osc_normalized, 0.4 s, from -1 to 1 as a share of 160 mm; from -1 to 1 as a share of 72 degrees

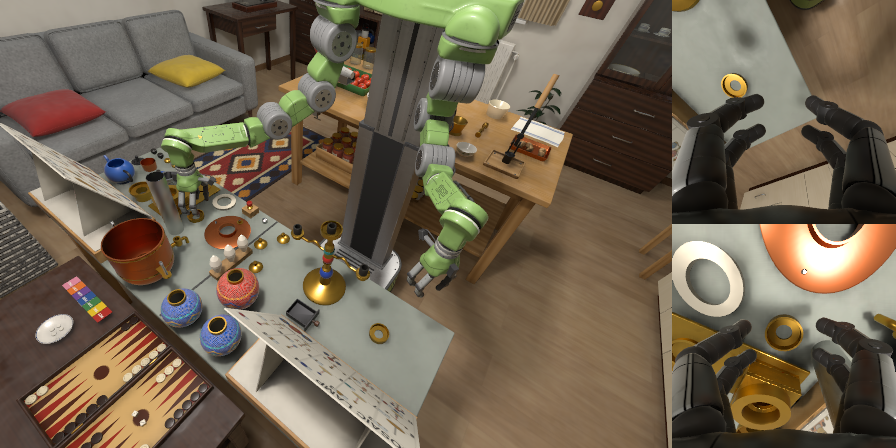R 538 -420 68, 0 1 -100, 87 50 0, 66, tips 18 -41 147, 18 41 147, -18 40 146, -18 -40 146. L 413 389 184, 0 0 -100, -86 52 0, 42, tips 18 29 146, 18 -29 147, -18 -29 147, -18 29 147. Base. Camera 973 398 883, -60 -34 -72, -57 82 10

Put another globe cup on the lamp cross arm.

[-0.005, 0.001, -0.143, -0.005, 0.006, 0.000, -0.05, 0.000, 0.000, 0.000, 0.000, 0.000, 0.000, 0.000, 0.000, 0.000, 0.000, 0.000, 0.000, 0.000, 0.000, 0.000, 0.000, 0.000, 0.000, 0.33, 0.000, 0.000, 0.000, 0.000, 0.000, 0.000, 0.000, 0.000, 0.000, 0.000, 0.000, 0.000, 0.000, 0.000, 0.000]
